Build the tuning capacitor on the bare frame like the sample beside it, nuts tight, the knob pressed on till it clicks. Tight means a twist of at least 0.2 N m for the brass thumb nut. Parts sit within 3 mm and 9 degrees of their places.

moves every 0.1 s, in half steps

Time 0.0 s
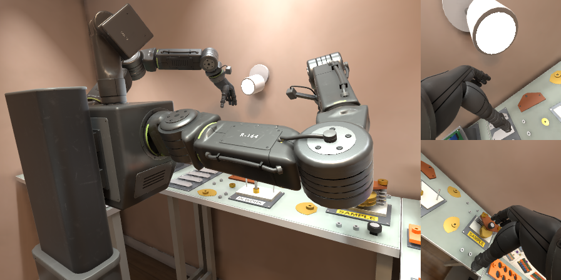C512 R573536418500600500557500582080t513490603i518589604m503590605r489590602l476588586e538525335 L515515516500600500443500418081t513510603i518411604m503410605r489410602l476412586e425469497

R497498499 L497498499
hold
Li501500500r500509501l500502501
Lm501500500r500536496l502520506
Li502500500m502500500r502554473l505545497
Lr502545457l506552473
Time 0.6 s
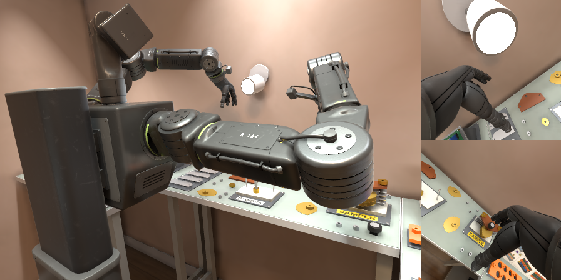C512 R573536418500600500557500582080t513490603i518589604m503590605r489590602l476588586e538525335 L516515516500600500443500418081t513510603i519411604m504410605r489433602l477424590e425469497

Lr502521461l504534460
hold
Ll500500487
Lr500500498l501500498
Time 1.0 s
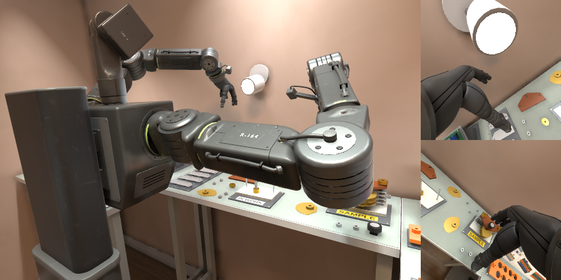C512 R573536418500600500557500582080t513490603i518589604m503590605r489590602l476588586e538525335 L516514516500600500443500418081t513511603i520411604m505410605r491467558l482468552e425469497

Lr500500498l500500498
Ri501500500r500491501l500498501
Rm501500500r500464495l502480506 Lr500500498
Ri502500500m502500500r502446473l505455497
Rr502456456l506448473
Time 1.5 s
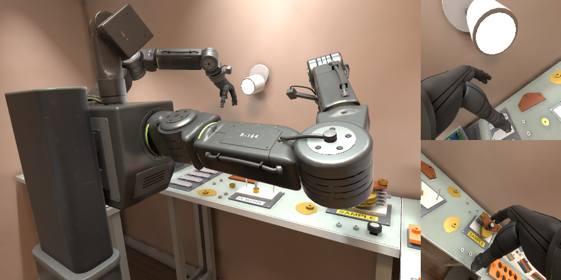C512 R573536418500600500557500582080t513490603i519589604m505590605r490543588l479555589e538525335 L516514516500600500443500418081t513511603i520411604m505410605r491467556l482468550e425469497

Rl504466460
hold
Rl500500487
Rr500500498l501500498
Rr500500498l500500498
R497494499 L496500500
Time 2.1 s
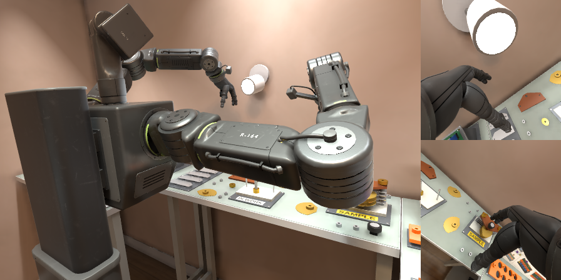C512 R573536418500600500557500582080t513489603i520589604m505590605r491533558l482532552e538525335 L516514516500600500443500418081t513511603i520411604m505410605r491467556l482468550e425469497

R497490499r500500498e500490500 Le501494502
R497484499e500484500 Le502490503
R496478500e500478500 L496500498e503484505
R496474500r500500499e500474500 Le503482505
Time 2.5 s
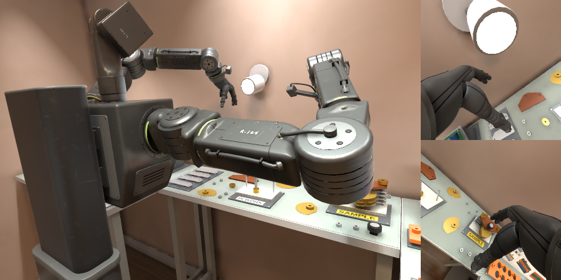C512 R573534418500600500557500582080t513489603i520589604m505590605r491533557l482532550e538523335 L515515516500600500443500418081t513511603i520411604m505410605r491467556l482468550e425468497

R497468499e500470500 Le504478507
R497464499e500466500 Le504474507
R497460499e500460500 Le505472508
R497456499e500456500 Le507468507
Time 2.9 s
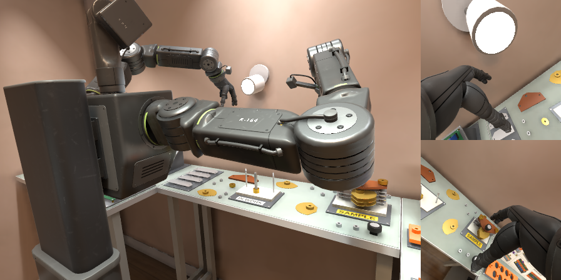C512 R573529418500600500557500582080t513489603i520589604m505590605r491533556l482532550e538518335 L515515516500600500443500418081t513511603i520411604m505410605r491467556l482468550e425463498

R497452499e500452500 Le507466507
R497448499e500450500 L497500499e509464506
R497446499e501448502 Le510464508
R496444500e501448502 Le510462508
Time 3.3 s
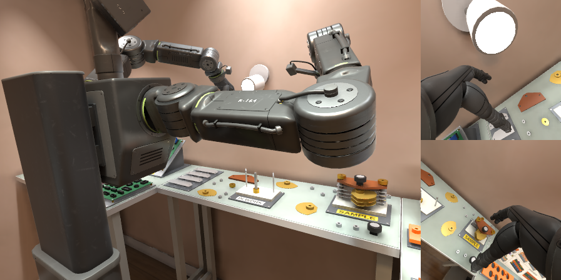C512 R573521418500600500557500582080t513489603i520589604m505590605r491533556l482532550e538509335 L515515516500600500443500418081t513511603i520411604m505410605r491467556l482468550e426458499

R496442500e501446502 Le511462510
R496440500e501442502 Le513460509
R496438498e501440502 Le513460509
R497438499e501440502 Le514460508
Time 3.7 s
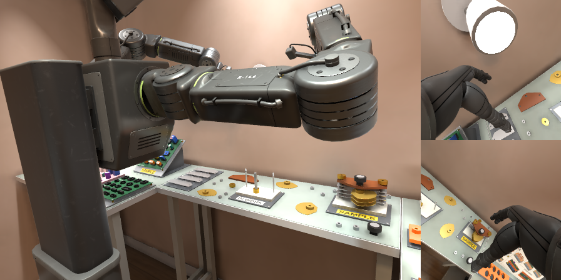C512 R573512418500600500557500582080t513489603i520589604m505590605r491533556l482532550e538500335 L516515516500600500443500418081t513511603i520411604m505410605r491467556l482468550e428451501

R497438499e500440500 Le514462508
R497438499e501440502 Le516464507
R497440499e501442502 Le516464507
R497442499e500442500 Le516464507
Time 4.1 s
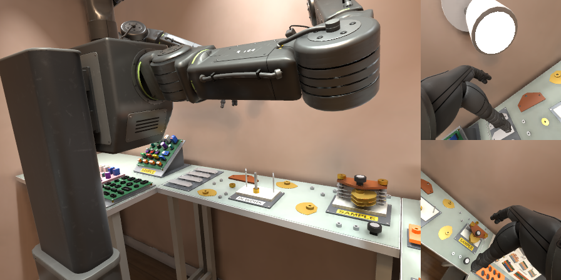C512 R573502418500600500557500582080t513489603i520589604m505590605r491533556l482532550e538491335 L516515516500600500443500418081t513511603i520411604m505410605r491467556l482468550e430444502

R497444499e500442500 Le518464506
R494446499e499442498 Le518466506
R494448499e499446498 Le517470504
R494452499e500452500 Le515474505
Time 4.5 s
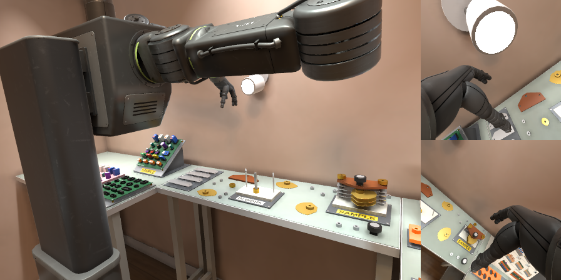C512 R573492418500600500557500582080t513489603i520589604m505590605r491533556l482532550e538481335 L516515516500600500443500418081t513511603i520411604m505410605r491467556l482468550e433439503

R497456499e501458502 Le514478503
R497460499e501462502 L494496499e512480504
R497466499e501466502 Le511484503
R497470499e501470502 Le508486502
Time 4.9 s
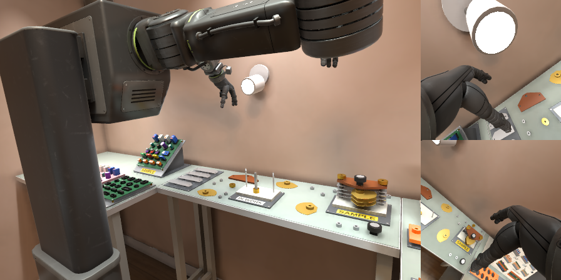C512 R573486418500600500557500582080t513489603i520589604m505590605r491533556l482532550e538475335 L515515516500600500443500418081t513511603i520411604m505410605r491467556l482468550e435435504

R496474500e501476502 L497498499e508490502
R496480500e501482502 Le507492500
R496486500e503486501
hold
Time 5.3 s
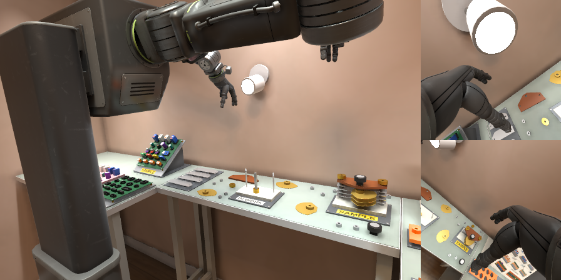C512 R573483418500600500557500582080t513489603i520589604m505590605r491533556l482532550e538471335 L515515516500600500443500418081t513511603i520411604m505410605r491467556l482468550e436433504

R496494498
hold
hold
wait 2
L493504497498504501500
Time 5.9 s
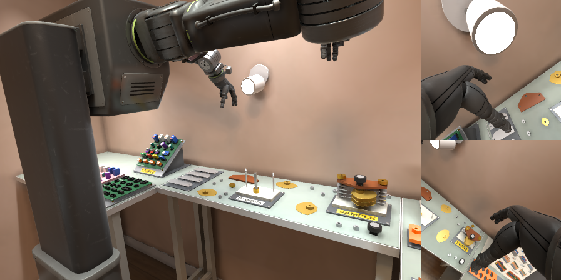C512 R573482417500600500557500582080t513489603i520589604m505590605r491533556l482532550e538471335 L516515516500600500443500418081t513511603i520411604m505410605r491467556l482468550e436433504

L487522487493512504500e491522520
L473548472485526510500e478546540
L458576455475542513500e461580562
L442596444469558515500e441608575
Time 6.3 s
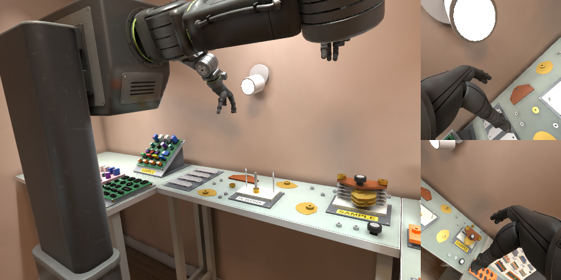C512 R573482417500600500557500582080t513489603i520589604m505590605r491533556l482532550e538471334 L513521512495600494434492426081t513511603i520411604m505410605r491467556l482468550e433439509

L428606437466572510500e416638581
L412608439468580501500e391660575
L398604446473582491500e366670560
L386598461481580481500e345672538
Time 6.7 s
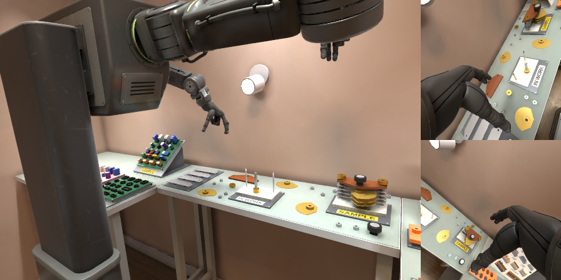C512 R573482418500600500557500582080t513489603i520589604m505590605r491533556l482532550e538471334 L498541500486597479408479468081t513511603i520411604m505410605r491467556l482468550e417463521

L375588477493576474500e331658513
L366580494505568471500e321638489
L365572507515558472500e328610470
L369562513521548477500e345580460
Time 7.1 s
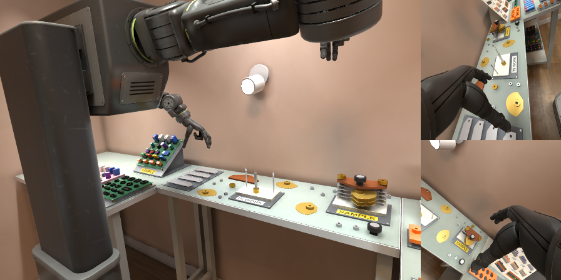C512 R573482418500600500557500582080t513489603i520589604m505590605r491533556l482532550e538471334 L477554499494599486400495505081t513511603i520411604m505410605r491467556l482468550e389486522

L383550517524540482500e370550458
L405536514523530488500e401528463
L434524511519520493500e434514473
L463512504e464506485
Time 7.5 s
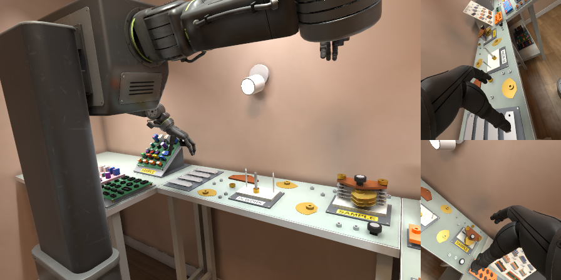C512 R573482417500600500557500582080t513489603i520589604m505590605r491533556l482532550e538471334 L462560502500600499402500521081t513511603i520411604m505410605r491467556l482468550e370493515

L482504502504506500500e487502494
hold
hold
R497498499
hold
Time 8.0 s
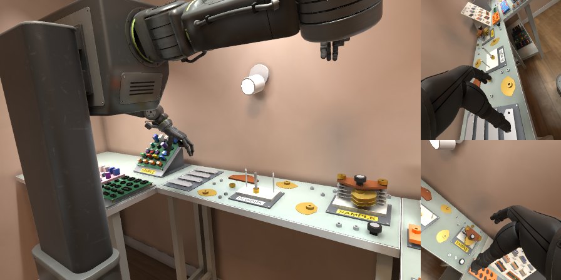C512 R573482418500600500557500582080t513489603i520589604m505590605r491533556l482532550e538471335 L461560502500600500403500523081t513511603i520411604m505410605r491467556l482468550e368493515

hold
hold
hold
L496498498
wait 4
R497500499
R499506503
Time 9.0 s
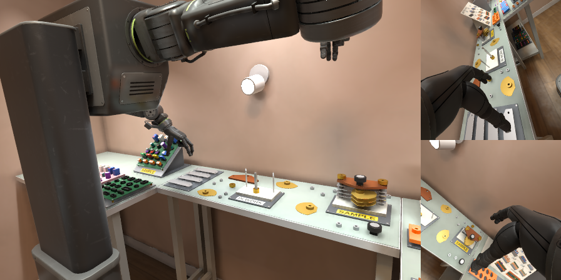C512 R573482418500600500557500582080t513489603i520589604m505590605r491533556l482532550e538471335 L461560502500600500403500523081t513511603i520411604m505410605r491467556l482468550e368493515

R500514507
R501526513e505508508
R503540520500498500500e507516512
R504552526500496500500e508518509 L499500498
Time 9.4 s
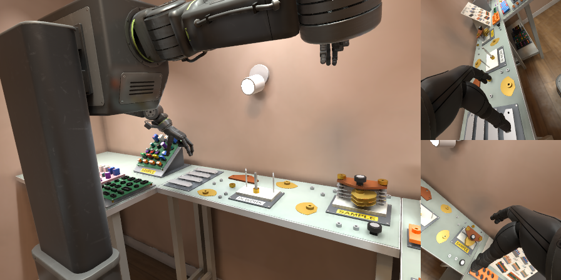C512 R574486420500600500557500582080t513489603i520589604m505590605r491533556l482532550e539472335 L461560502500600500403500523081t513511603i520411604m505410605r491467556l482468550e368493515

R504566533e508520509
R502578537500494500500e509518511
R496586543502492499500e511522517
R490594544502490499500e510524515
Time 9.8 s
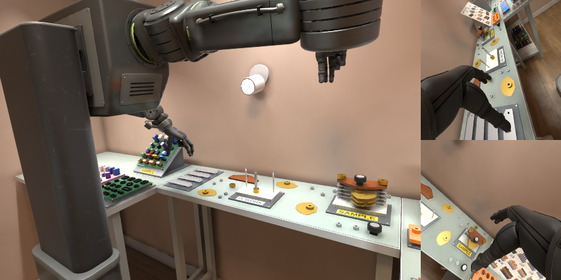C512 R575498425499600499554501584080t513489603i520589604m505590605r491533556l482532550e540475337 L461560502500600500403500523081t513511603i520411604m505410605r491467556l482468550e368493515

R482602547501488497500e511524517
R475608546499484498500e512526519
R466612547499482498500e513528525
R458612545501478497500e512524523
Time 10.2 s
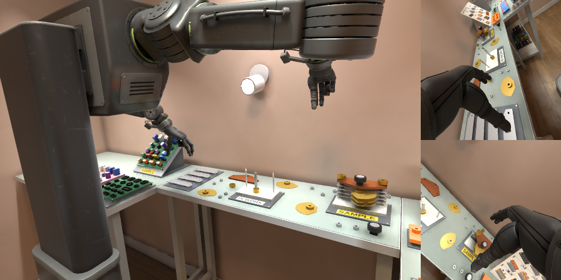C512 R572516433500600499548501588080t513489603i520589604m505590605r491533556l482532550e542479341 L461560502500600500403500523081t513511603i520411604m505410605r491467556l482468550e368493515

R448612542501476497500e512522523
R441610534501474497500e511518521
R434606527501474497500e510518520
R430600520502474499500e510514520
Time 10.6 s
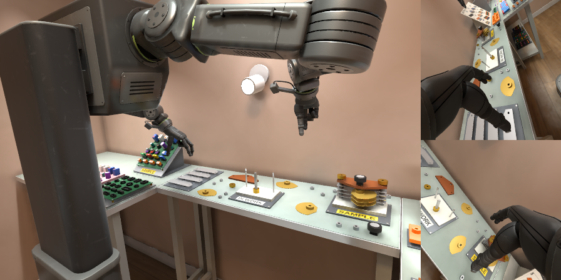C512 R565532439502600499537501593080t513489603i520589604m505590605r491533556l482532550e544482344 L461560502500600500403500523081t513511603i520411604m505410605r491467556l482468550e368493515

R426594513502472499500e509512518
R426586506501472502500e508510516
R429576500501474502500e507508515
R433566495501476502500e507506515
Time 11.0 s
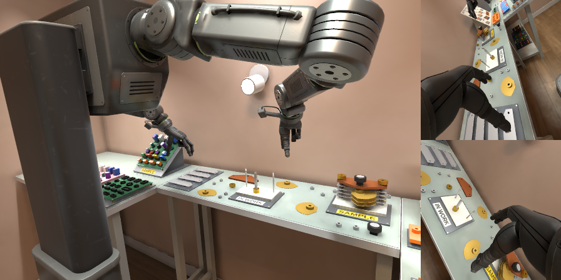C512 R552549442502600499520500598080t513489603i520589604m505590605r491533556l482532550e545484347 L461560502500600500403500523081t513511603i520411604m505410605r491467556l482468550e368493515

R438556492501478502500e505504508
R446548489502480503500e505502508
R455538488500484504500e504502507
R465528489499488503500e504500507
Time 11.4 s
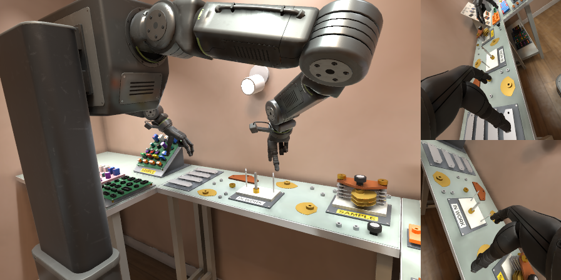C512 R544557441501600500510500600080t513489603i520589604m505590605r491533556l482532550e546485349 L461560502500600500403500523081t513511603i520411604m505410605r491467556l482468550e368493515

R474518493499492503500
hold
hold
R496500498
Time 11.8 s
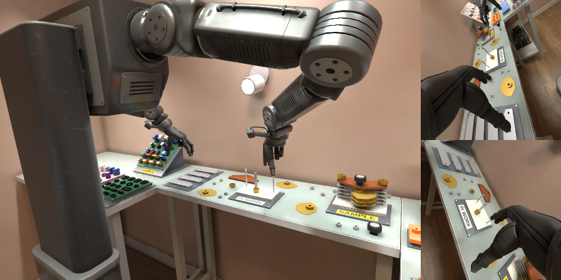C512 R540561440500600500505500600080t513489603i520589604m505590605r491533556l482532550e546485349 L461560502500600500403500523081t513511603i520411604m505410605r491467556l482468550e368493515

hold
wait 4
R498498497
hold
hold
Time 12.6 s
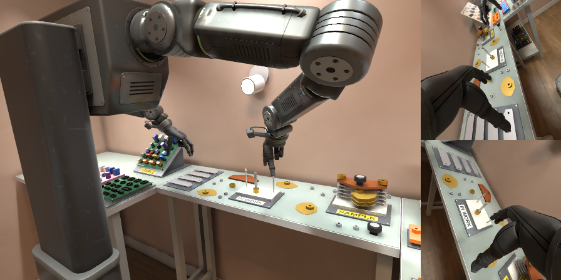C512 R540560439500600500505500600080t513489603i520589604m505590605r491533556l482532550e546484349 L461560502500600500403500523081t513511603i520411604m505410605r491467556l482468550e368493515

R496498498
hold
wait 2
B501499501
B506492504
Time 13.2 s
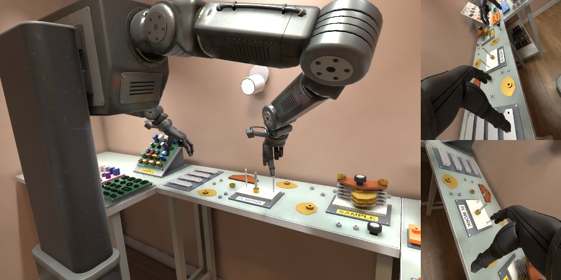C512 R540560439500600500505500600080t513489603i520589604m505590605r491533556l482532550e547484349 L461560502500600500403500522081t513511603i520411604m505410605r491467556l482468550e368493515

B515481510
B525469516
B533461521
B537455524
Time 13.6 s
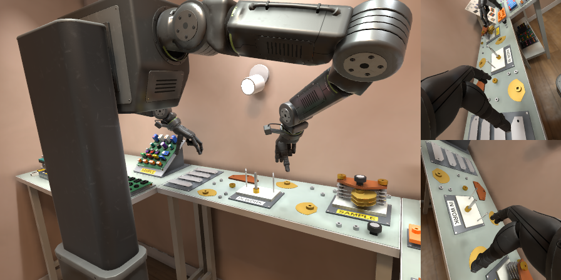C512 R555560446500600500500500600080t513489603i520589604m505590605r491533556l482532550e563484355 L473560505500600500402500518081t513511603i520411604m505410605r491467556l482468550e379493513

B538455524
B535458522
B528466518
B519477513
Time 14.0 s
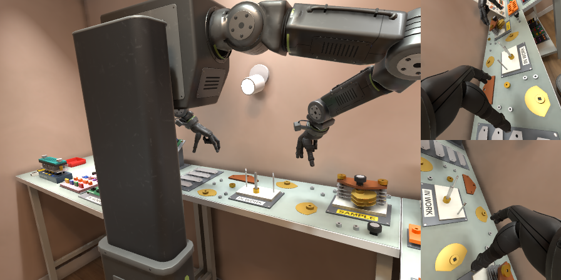C512 R574561456499600500494500600080t513489603i520589604m505590605r491533556l482532550e588484366 L489560510499600500401499512081t513511603i520411604m505410605r491467556l482468550e394493512

B509490506
hold
hold
hold
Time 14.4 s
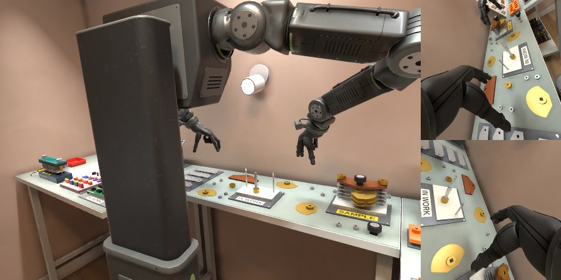C512 R574560457500600500493500600080t513489603i520589604m505590605r491533556l482532550e592484368 L488560510500600500401500511081t513511603i520411604m505410605r491467556l482468550e395493512

hold
hold
hold
R499498498
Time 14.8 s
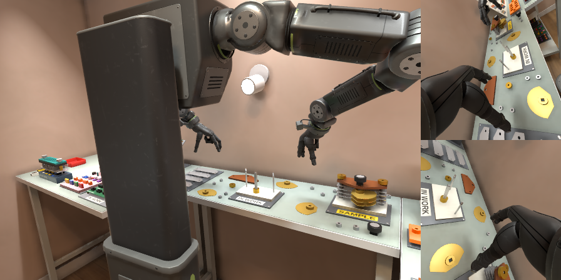C512 R575561457499600500494500600080t513489603i520589604m505590605r491533556l482532550e592484368 L490560510500600500401500511081t513511603i520411604m505410605r491467556l482468550e396493512

hold
hold
hold
hold
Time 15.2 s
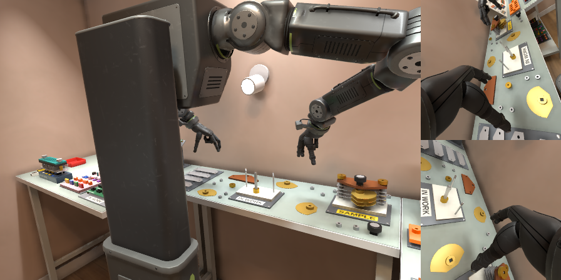C512 R574560457500600500494500600080t513489603i520589604m505590605r491533556l482532550e592484368 L489560510500600500401500511081t513511603i520411604m505410605r491467556l482468550e396493512

hold
R507504500500488500500t500502501i500495501m500498500 L505518508t500498501i500505501m500502500
R515510505500474500500t500507501i500490501m500492500 L512540519t500493501i500510501m500508500
R526518507500454500500t500511501i500486501m500488500 L519576531t500489501i500514501m500512500
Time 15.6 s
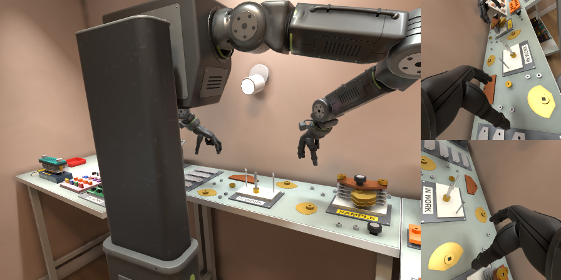C512 R576561457500600499485500599076t513494604i520581606m505585605r491533556l482532550e592484368 L491564512500600500401500511077t513506604i520419605m505415605r491467556l482468550e397494512

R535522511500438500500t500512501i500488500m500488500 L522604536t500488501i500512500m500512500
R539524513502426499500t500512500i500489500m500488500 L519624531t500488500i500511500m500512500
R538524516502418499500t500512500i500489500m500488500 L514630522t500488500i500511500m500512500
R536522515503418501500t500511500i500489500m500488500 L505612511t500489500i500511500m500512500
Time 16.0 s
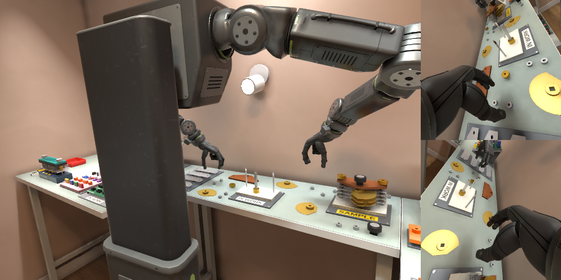C512 R583566459501600499447501585047t513508605i520567606m505569605r491533556l482532550e593490373 L494583517500600499401500511047t513492605i520433606m505431605r491467556l482468550e406503512

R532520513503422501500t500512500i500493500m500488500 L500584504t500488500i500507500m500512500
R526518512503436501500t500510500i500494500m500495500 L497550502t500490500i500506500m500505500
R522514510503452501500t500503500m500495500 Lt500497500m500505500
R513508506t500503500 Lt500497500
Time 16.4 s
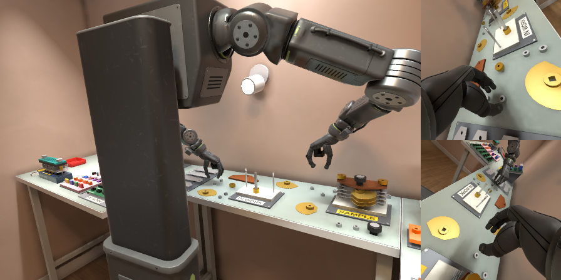C512 R588569461499600500421499562030t513518605i520559606m505561605r491533556l482532550e591499381 L494592518500600500401500511030t513482605i520440606m505439605r491467556l482468550e410508510

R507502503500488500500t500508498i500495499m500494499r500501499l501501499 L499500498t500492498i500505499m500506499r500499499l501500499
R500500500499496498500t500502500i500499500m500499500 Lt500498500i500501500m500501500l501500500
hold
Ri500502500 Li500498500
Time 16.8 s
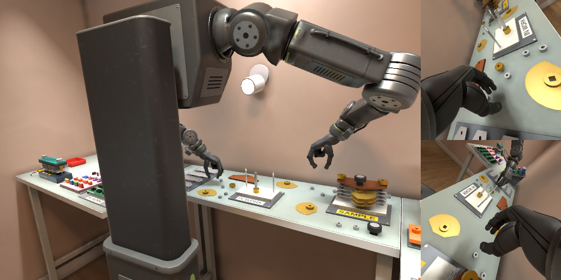C512 R588570462500600500419500559025t513521605i520558605m505559605r491534555l482533549e591500383 L494592518500600500401500511025t513479605i520442605m505442605r492466555l482468550e410508510

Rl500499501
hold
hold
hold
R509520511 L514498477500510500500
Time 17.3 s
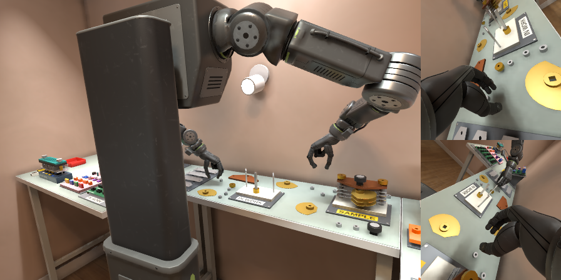C512 R588570462500600500419500559026t513520605i520559605m505559605r491534555l482532550e591500383 L494592518500600500401500511026t513480605i520441605m505441605r492466555l482468550e410508510

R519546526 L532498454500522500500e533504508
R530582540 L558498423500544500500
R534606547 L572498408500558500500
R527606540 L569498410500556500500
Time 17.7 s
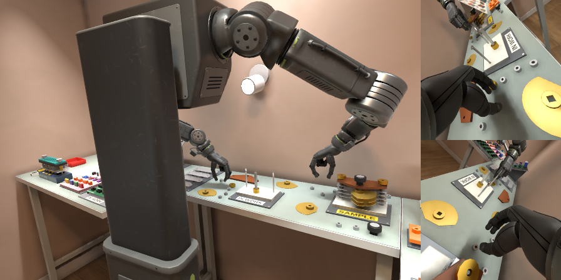C512 R594583468499600500419499559026t513520605i520559605m505559605r491534555l482532550e588509393 L504592506500600500406500535026t513480605i520441605m505441605r492466555l482468550e418509511

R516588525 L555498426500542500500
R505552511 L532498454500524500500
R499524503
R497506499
